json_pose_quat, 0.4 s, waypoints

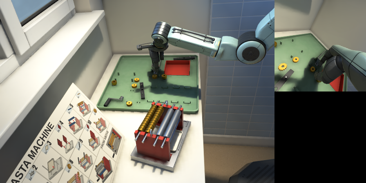R 662 288 83, 1 0 -100, 88 -48 1, 15, tips 20 32 149, 21 80 150, 8 52 90, -13 48 79. Base. Camera -211 913 720, 70 -40 -59, -56 -82 -11
{"arm": {"position": [0.662, 0.288, 0.083], "rotation": [0.003, 0.860, 0.510, 0.005], "gripper": 0.015, "thumb": [0.020, 0.032, 0.149], "index": [0.021, 0.080, 0.150], "middle": [0.008, 0.052, 0.090], "ring": [-0.013, 0.048, 0.079]}, "base": [0.000, 0.000, 0.000]}

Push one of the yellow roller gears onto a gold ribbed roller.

{"arm": {"position": [0.680, 0.286, 0.067], "rotation": [0.001, 0.868, 0.497, -0.003], "index": [0.020, 0.081, 0.150], "ring": [-0.013, 0.049, 0.079]}, "base": [-0.001, 0.000, 0.000]}
